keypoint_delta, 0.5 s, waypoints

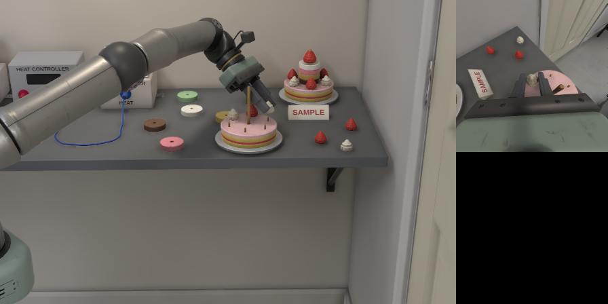R 87 645 1606, 63 66 -40, -54 0 -84, 26. Camera 733, 0 43 90, 100 1 0

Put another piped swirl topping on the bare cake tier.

R500505500498500496502500504
